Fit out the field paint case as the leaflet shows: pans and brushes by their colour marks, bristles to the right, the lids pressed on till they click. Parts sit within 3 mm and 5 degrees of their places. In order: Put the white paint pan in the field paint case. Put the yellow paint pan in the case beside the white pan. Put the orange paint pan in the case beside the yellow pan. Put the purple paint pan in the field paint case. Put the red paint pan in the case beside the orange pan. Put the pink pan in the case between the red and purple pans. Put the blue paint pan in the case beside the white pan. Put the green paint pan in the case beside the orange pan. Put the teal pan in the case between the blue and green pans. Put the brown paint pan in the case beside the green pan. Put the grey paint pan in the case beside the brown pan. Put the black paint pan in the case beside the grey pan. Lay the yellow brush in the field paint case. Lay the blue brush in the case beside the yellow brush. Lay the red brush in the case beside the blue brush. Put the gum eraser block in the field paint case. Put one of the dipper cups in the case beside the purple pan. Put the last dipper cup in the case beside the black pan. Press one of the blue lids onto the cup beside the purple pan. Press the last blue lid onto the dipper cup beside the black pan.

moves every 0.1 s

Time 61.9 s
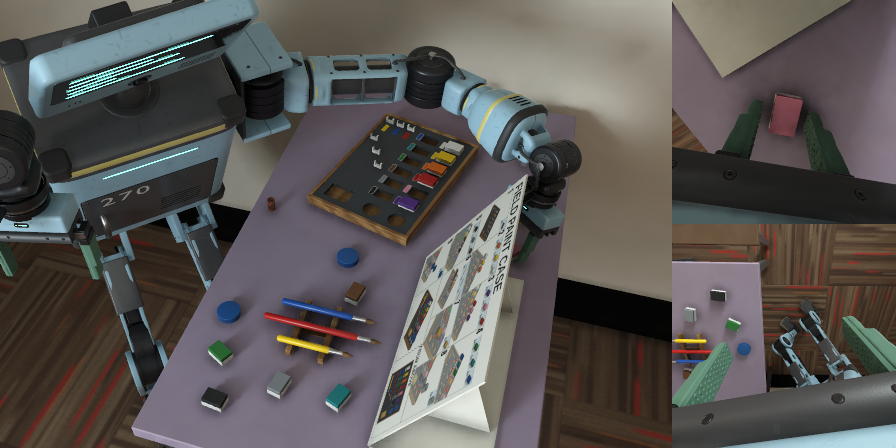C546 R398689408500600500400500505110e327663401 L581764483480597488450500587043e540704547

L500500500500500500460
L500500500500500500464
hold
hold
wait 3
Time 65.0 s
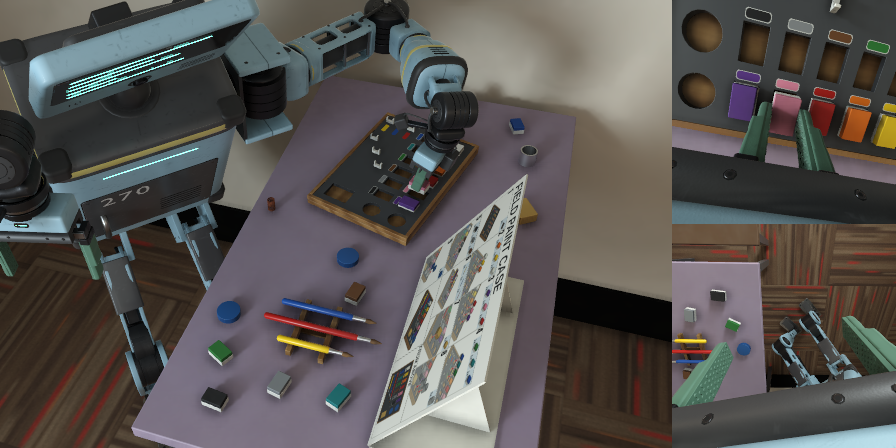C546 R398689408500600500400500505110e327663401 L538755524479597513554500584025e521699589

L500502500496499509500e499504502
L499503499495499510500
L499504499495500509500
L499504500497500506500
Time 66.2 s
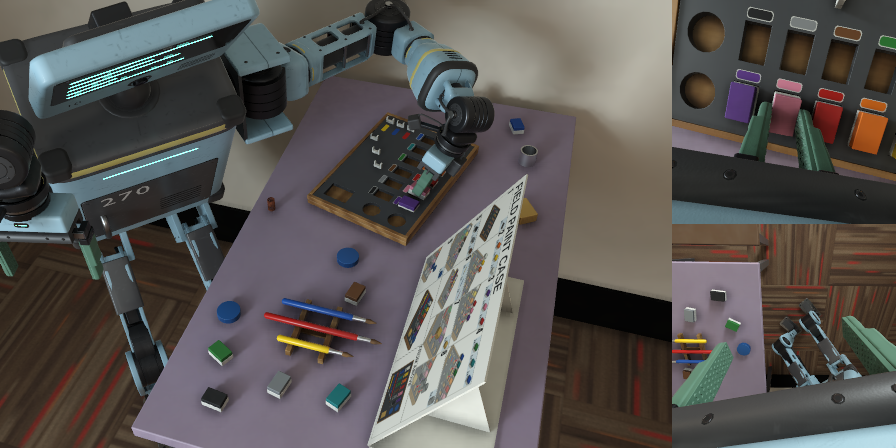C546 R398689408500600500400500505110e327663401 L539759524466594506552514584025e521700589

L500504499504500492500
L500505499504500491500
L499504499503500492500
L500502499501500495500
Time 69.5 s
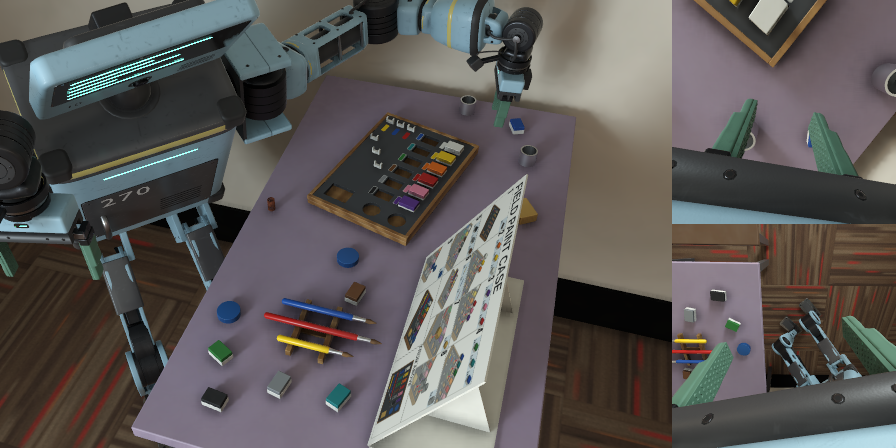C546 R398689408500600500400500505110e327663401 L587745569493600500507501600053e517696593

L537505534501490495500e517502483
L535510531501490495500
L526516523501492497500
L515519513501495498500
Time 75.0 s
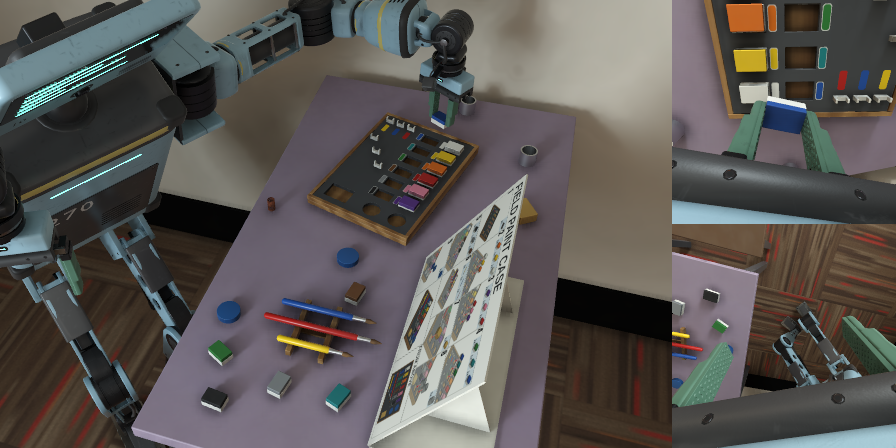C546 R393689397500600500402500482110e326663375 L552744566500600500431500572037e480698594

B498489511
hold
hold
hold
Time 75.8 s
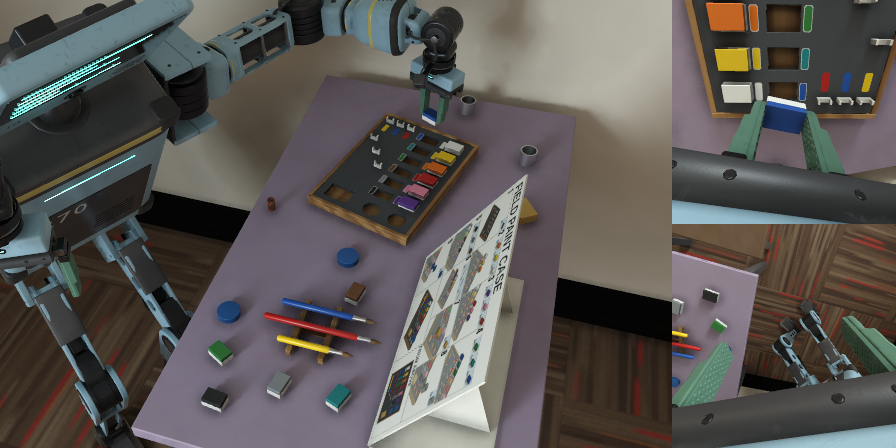C546 R393689396500600500402500480110e326663372 L548745568500600500429500571037e476698595

hold
L500511500500493500500
L500521499500486500500
L500525499500485500500
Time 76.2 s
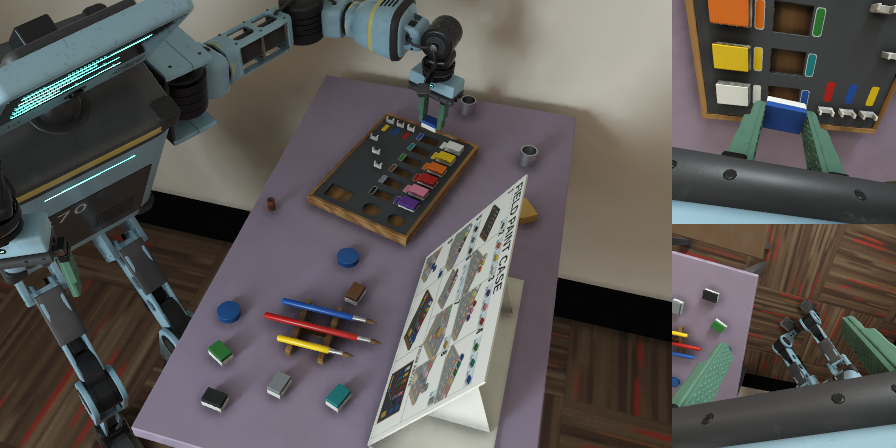C546 R393689396500600500402500480110e326663372 L548751567500600500420500561037e476698595

L500524500499488500500
L499515500499494500500
L499504500500498500500
hold
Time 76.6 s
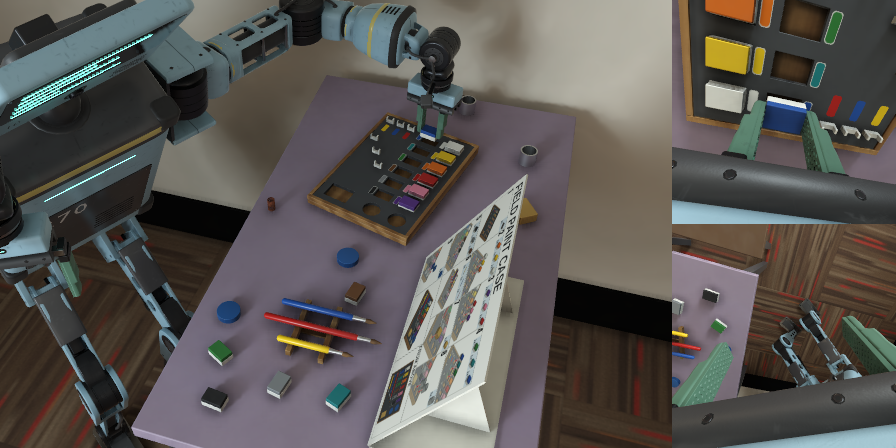C546 R393689396500600500402500480110e326663372 L548756567500600500416500554037e476698595

hold
L501500500499500500500
L501501500495500500500
L502503500491500499500
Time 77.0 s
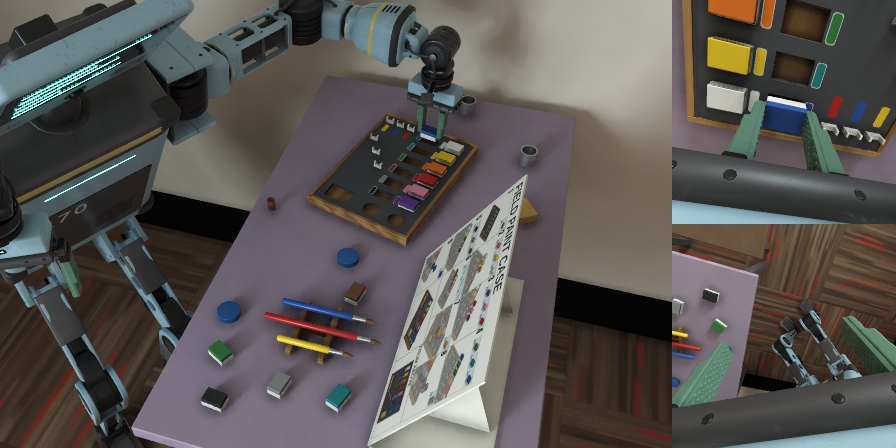C546 R393689396500600500402500480110e326663372 L548756567500600495416503554037e475698596

L502503501488500499500
L502503501489500499500
L501504501493500499500
L500504499
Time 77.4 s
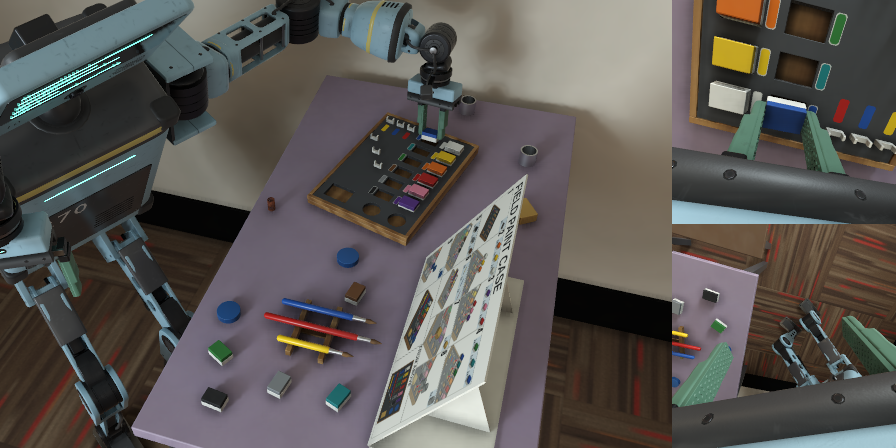C546 R393689396500600500402500480110e326663372 L549758568501598482416511553037e473698597

L500505499
L500505500
L500503501
L500501503
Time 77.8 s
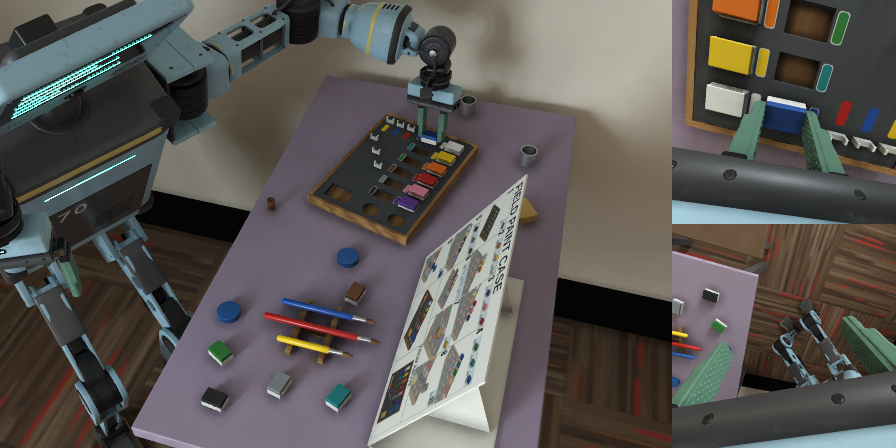C546 R393689396500600500402500480110e326663372 L549760568501598482416511553037e473698597

L499500504501500500500
L499501503504500500500
L500503500508500500500
L500504500509500500500
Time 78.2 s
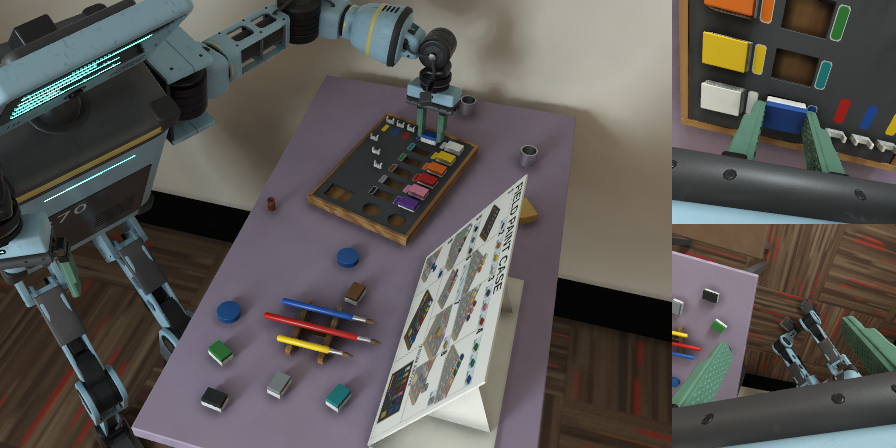C546 R393689396500600500402500480110e326663372 L549761568501599490416507554037e474698597

L500505500509500500500
L500504499509500500500
L501503500506500500500
hold
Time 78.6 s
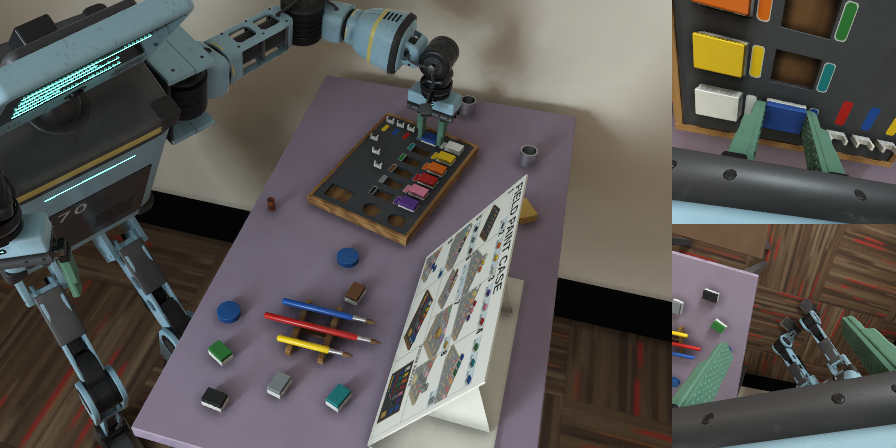C546 R393689396500600500402500480110e326663372 L549762568501600500416501554037e476698595

L500500500
L500500500500500500500
L500500500500500500510
L500500500500500500506
hold
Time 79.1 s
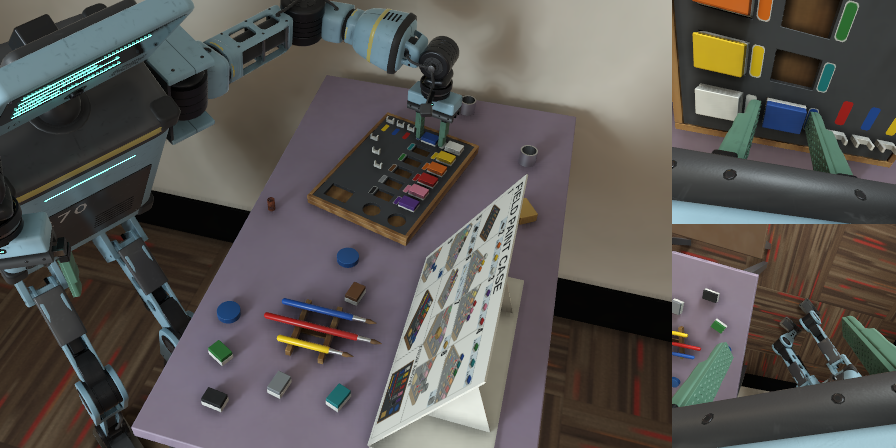C546 R393689396500600500402500480110e326663372 L549762568501600500416501554046e476698595

hold
hold
hold
L500486500
L499473499500502500510
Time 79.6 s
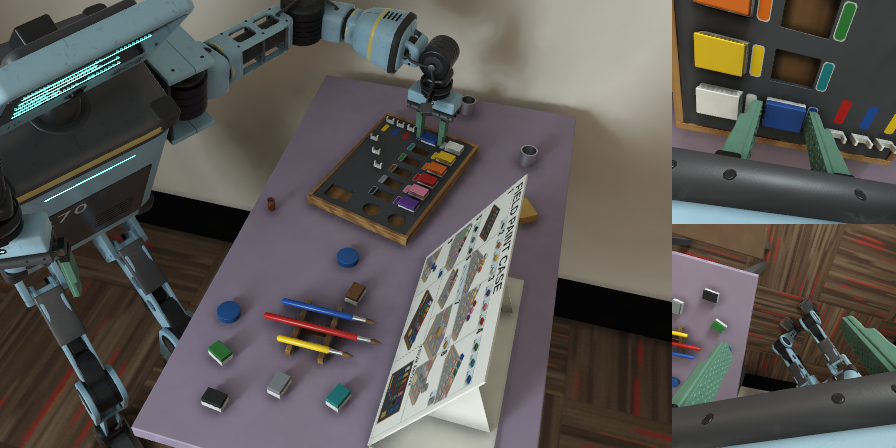C546 R393689396500600500402500480110e326663372 L549760568501600500416501554043e476697595

L495468494500508500500e499501502
L491470487500515501500
L486478480500518501500
L482486475500519500500
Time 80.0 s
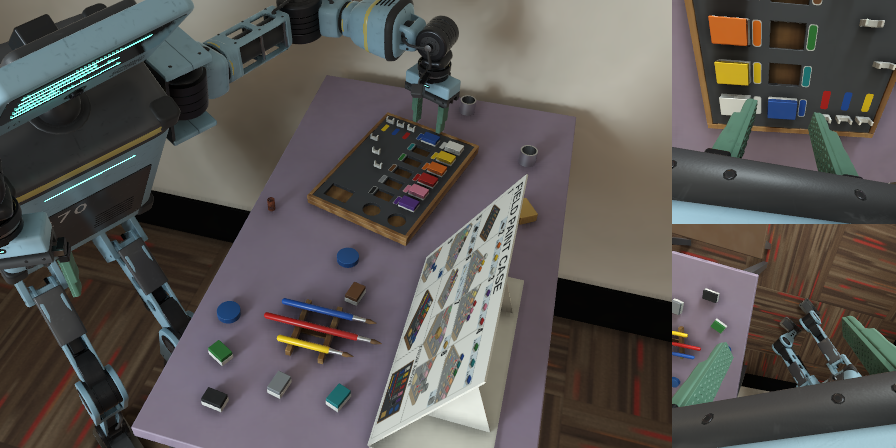C546 R393689396500600500402500480110e326663372 L546748564501600500425501566053e475697596

L480492473500518500500
L479495473500518500500
L479498472500519501500
L479499471499519501500
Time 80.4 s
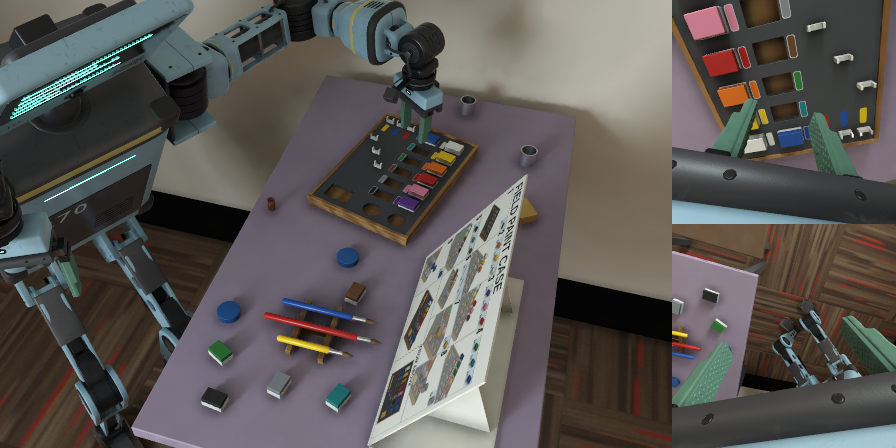C546 R393689396500600500402500480110e326663372 L536744551501600500450500587053e473697597

L479500471499518501500e503504498
L479500472500518500500
L480500471500519500500
L480500472500519501500
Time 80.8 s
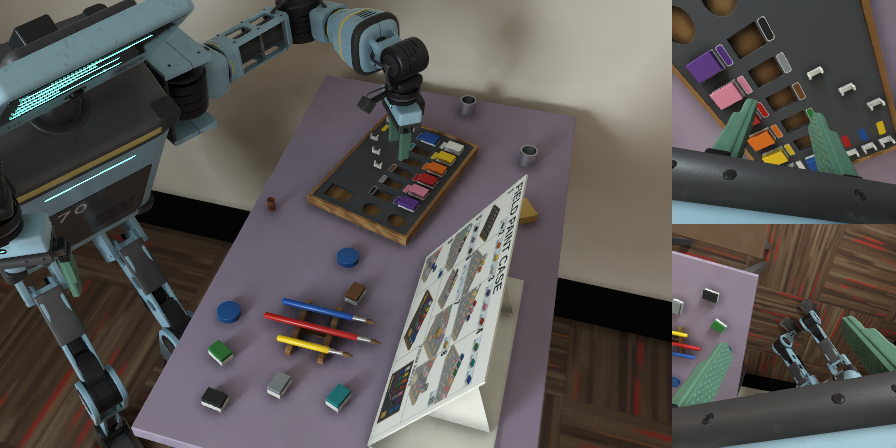C546 R393689396500600500402500480110e326663372 L527744538501600500477500597053e475697596

L479500472500518501500
L479500471499518500500
L479500471499518500500
L479500472500518501500
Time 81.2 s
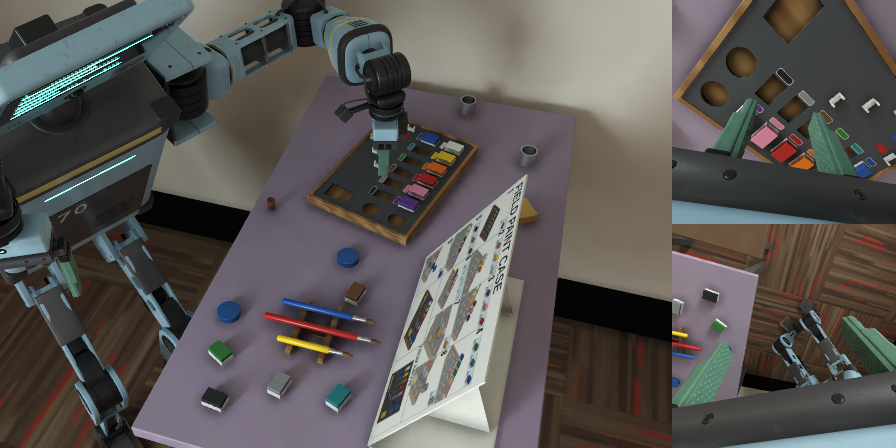C546 R393689396500600500402500480110e326663372 L517744525500600499504501600053e478698593

L479500472500519501500
L479500471500519500500
L479500471500518500500
L479500472500518500500
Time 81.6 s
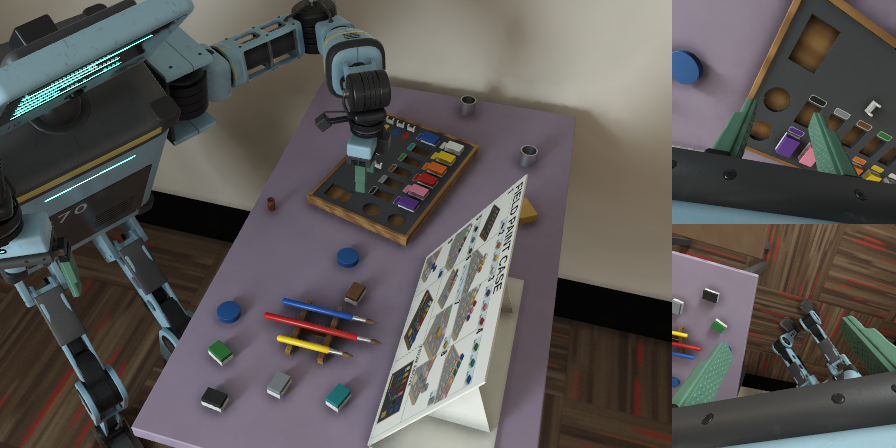C546 R393689396500600500402500480110e326663372 L508744513500600500532500595053e484699586

L479500472500519500500
L480500471499519501500
L480500471499518501500
L479500472500518500500e516500475
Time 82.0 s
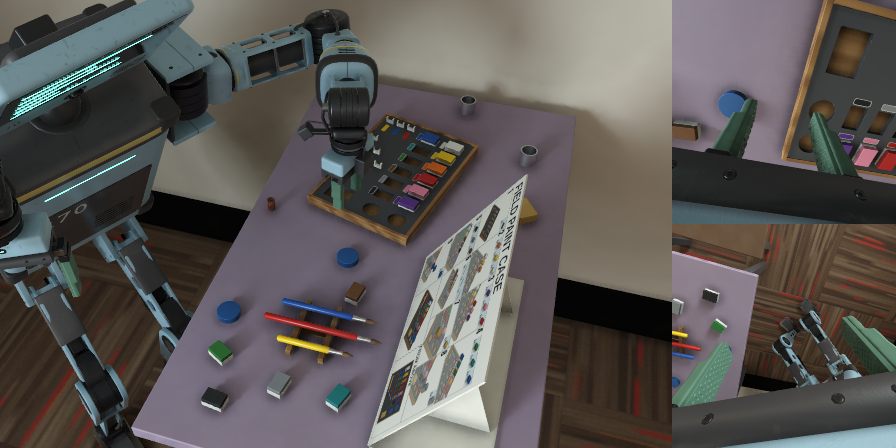C546 R393689396500600500402500480110e326663372 L499744500499600499558501582053e491700577

L479500472500519500500
L479499471500519500500
L479500471500518500500
L479500471500518500500
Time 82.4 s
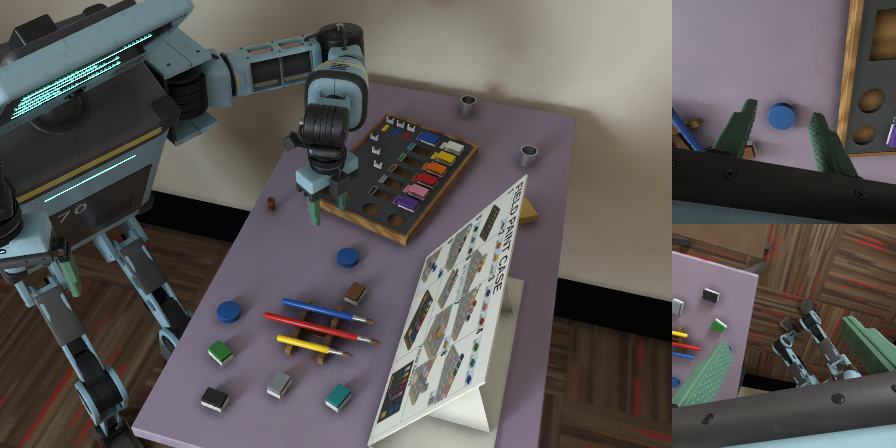C546 R393689396500600499402500480110e326663372 L489744487500600500578500562053e498701564

L479500472500518500500
L480500472500519501500
L480500472500519501500e508499466
L479500471499518500500
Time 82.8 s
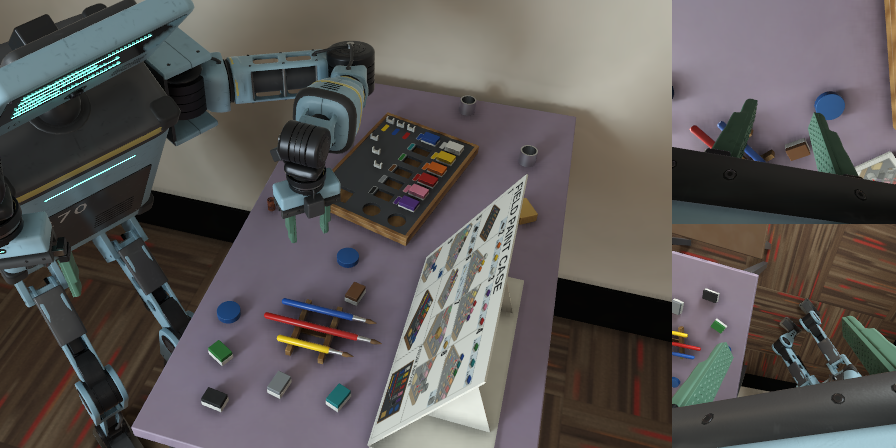C546 R393689396500600500402500480110e326663372 L480744475499600500593501537053e502701548

L479500471499518500500
L480500472500518500500
L480500472500519500500
L479500471500519500500
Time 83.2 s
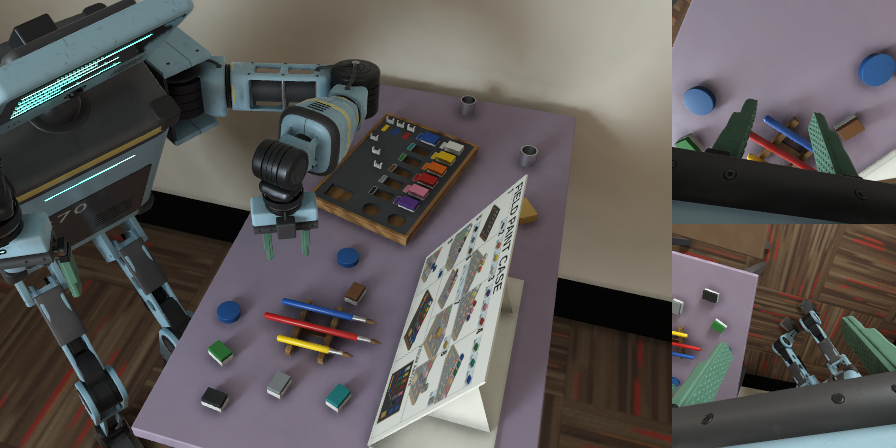C546 R393689396500600500402500480110e326663372 L471744462500600500600500510053e504702532

L478500471500518500500
L479500472499518500500e495497464
L480500472499518500500
L480500471500518500500
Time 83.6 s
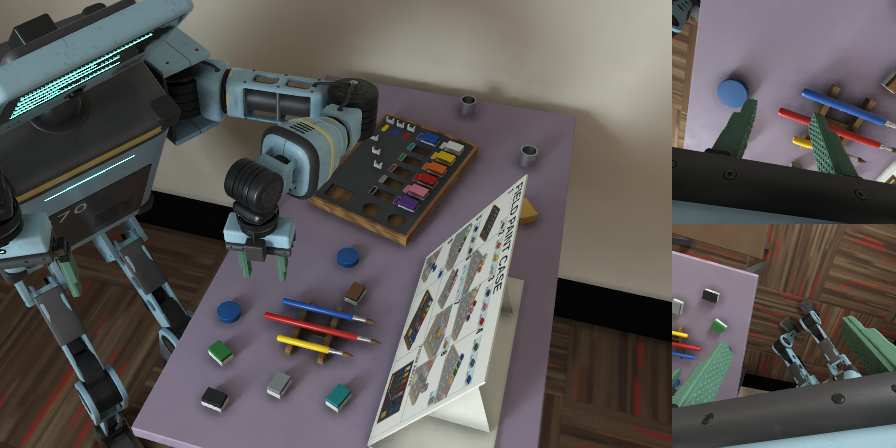C546 R393689396500600500402500480110e326663372 L463744451500600500599500485053e502702515

L479500471500519500500
L479500472499519500500
L479501472499518501500
L479503471500518501500
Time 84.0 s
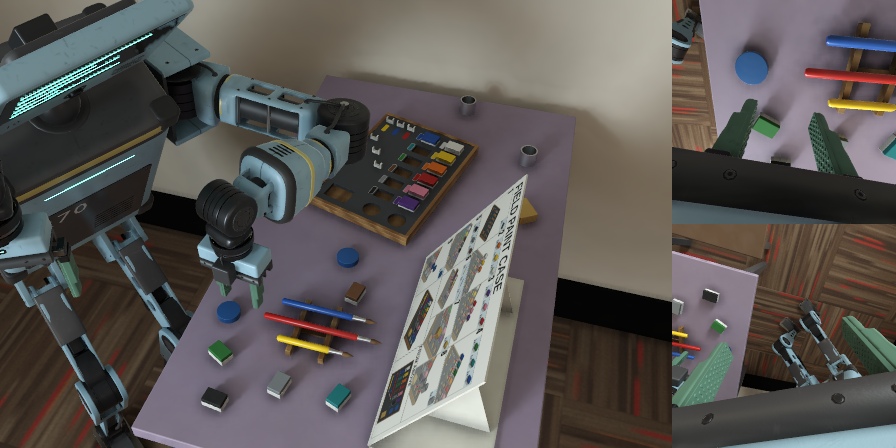C546 R393689396500600500402500480110e326663372 L452744437499600500589500454053e497702500

L480505472500518500500
L481508474500518500500
L485514480499515500500
L490519487499511500500
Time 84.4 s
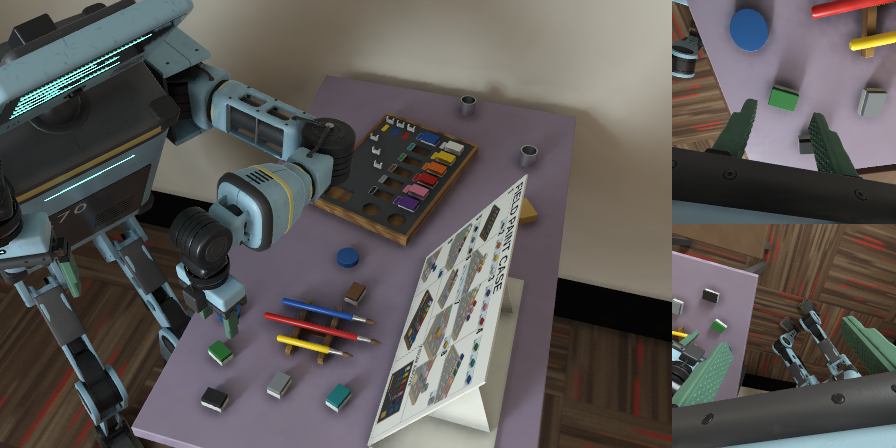C546 R393689396500600500402500480110e326663372 L444748426499600500574501433053e490704488

L496513494500506500500
hold
L500500500
hold
L500503500
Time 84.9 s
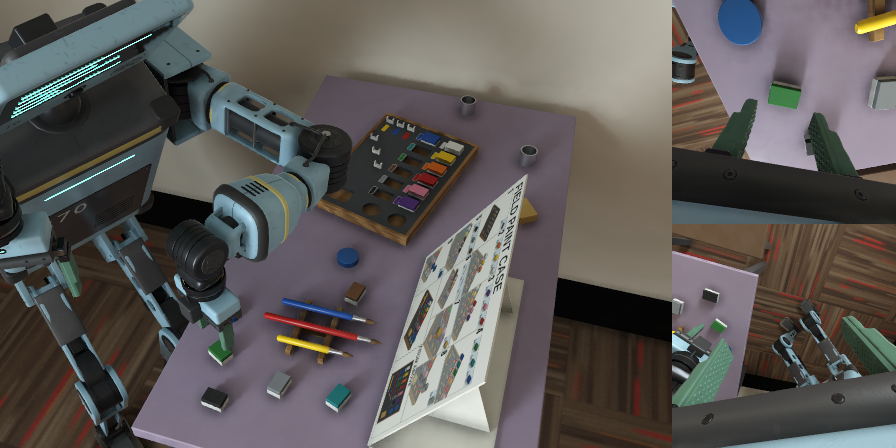C546 R393689396500600500402500480110e326663372 L443752424500600500570501429053e489706486

L500515501
L500527501499499499500
L500529501
L499524500e501509503
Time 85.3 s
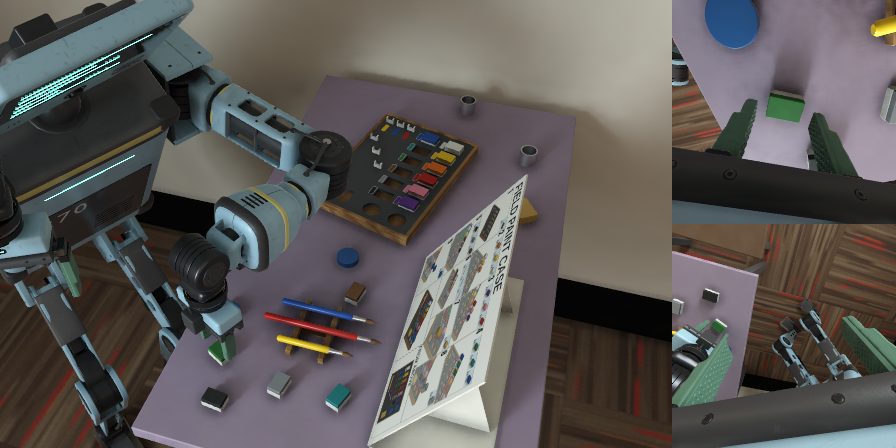C546 R393689396500600500402500480110e326663372 L443761425500600500571499430053e489710487

L500515500
hold
L500500500
L500499500500500500460
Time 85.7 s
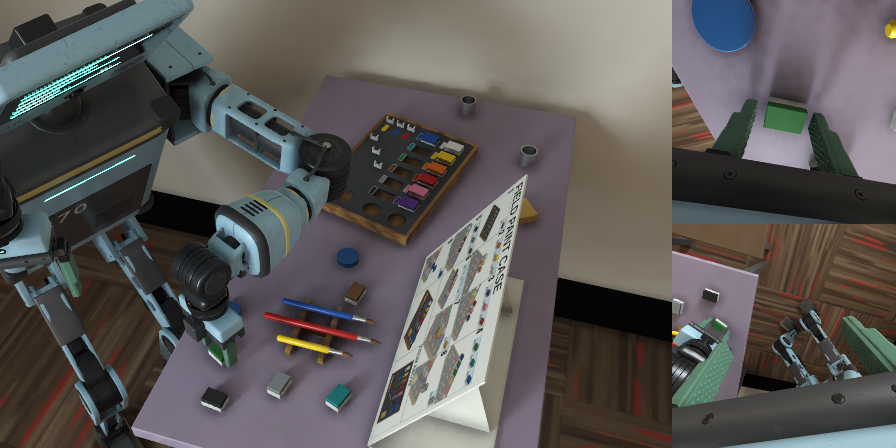C546 R393689396500600500402500480110e326663372 L443765425500600500571499430053e489711487

L500500500500500500460
L500500500500500500460
L500500500500500500490
L500500500500500500490
L500500500500500500490
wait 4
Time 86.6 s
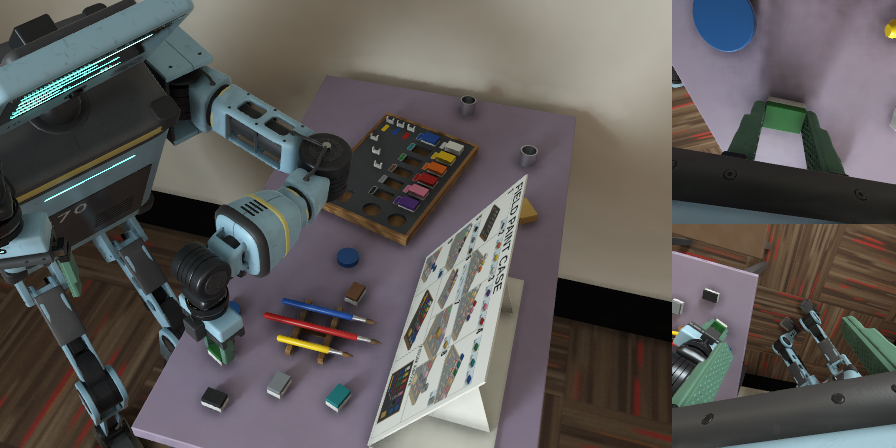C546 R393689396500600500402500480110e326663372 L443764425500600500571499430037e489711487

L500487500
L501472501
L505462507500499500500
L511460516
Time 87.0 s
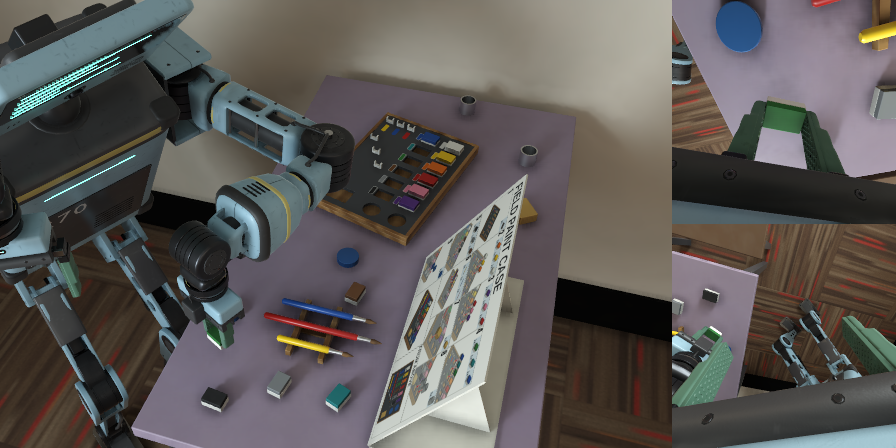C546 R393689396500600500402500480110e326663372 L444752427501600499572499430037e490706488

L521469527500498500500
L528481537
L531491541501498501500
L532496543501498501500
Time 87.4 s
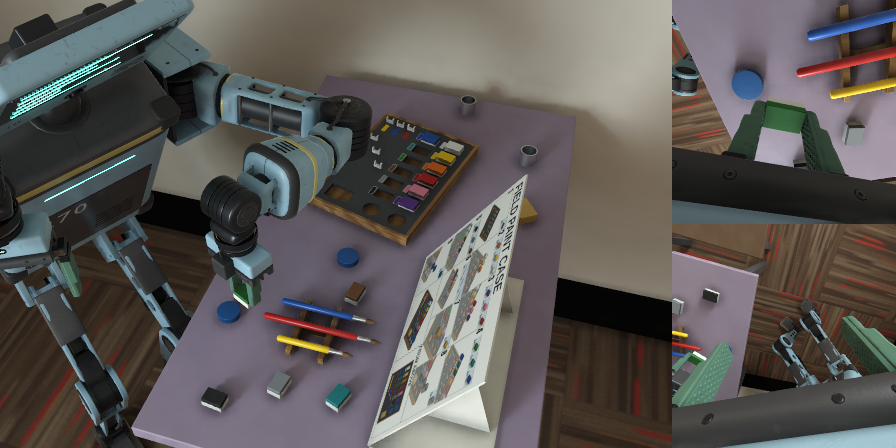C546 R393689396500600500402500480110e326663372 L457744443500600499574499432037e498702504

L532500543501498500500
L531501542501498500500
L531500542501498500500e507497554
L531500542500498500500e503496556
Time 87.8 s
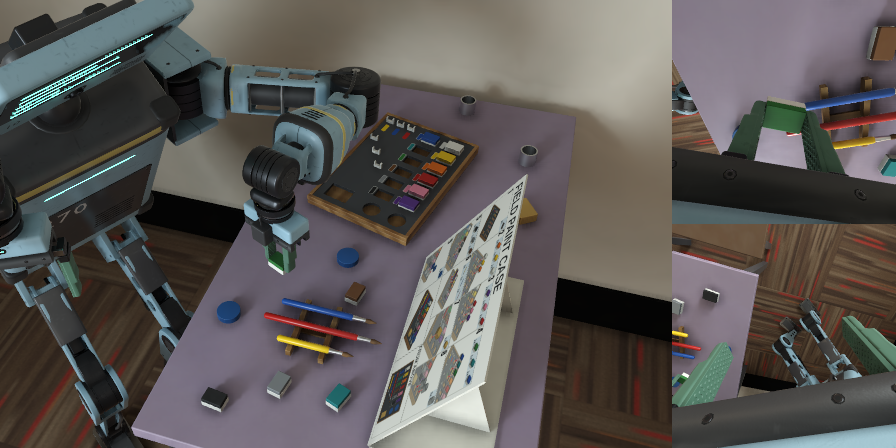C546 R393689396500600500402500480110e326663372 L471744462500600499576500435037e503702528

L532500542500498500500e499498557
L531500543501498500500e495498556
L531500542501498500500
L531500542500498500500
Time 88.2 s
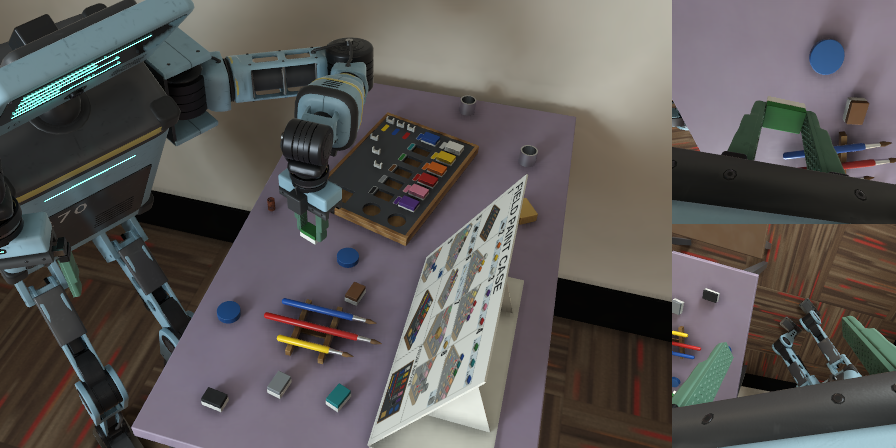C546 R393689396500600500402500480110e326663372 L485745480500600500578500437037e501702553

L532500542500498500500
L532500542
L532500542501498500500
L532500542
